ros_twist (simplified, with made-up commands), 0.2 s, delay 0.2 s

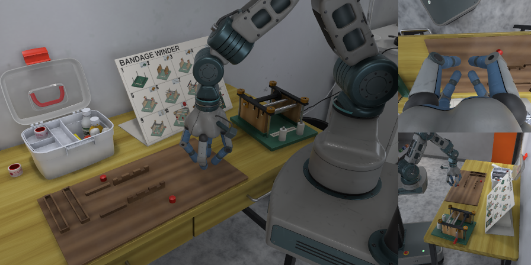R 392 4 100, 3 -2 -100, 94 35 2, 30, tips 0 -25 157, 25 0 157, 0 25 157, -25 0 157. Base. Camera 32 637 624, 44 -73 -52, -86 -52 0

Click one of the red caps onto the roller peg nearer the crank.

twist: {linear: {x: 0.062, y: 0.181, z: -0.059}, angular: {x: 0.03, y: 0.06, z: -0.12}}
gripper: {position: 0.030}
thumb: {thumb_x: 0.000, thumb_y: 0.000, thumb_z: 0.000}
index: {index_x: 0.000, index_y: 0.000, index_z: 0.000}
middle: {middle_x: 0.000, middle_y: 0.000, middle_z: 0.000}
ring: {ring_x: 0.000, ring_y: 0.000, ring_z: 0.000}
cmd_vel: {linear: {x: 0.000, y: 0.000}, angular: {z: 0.00}}
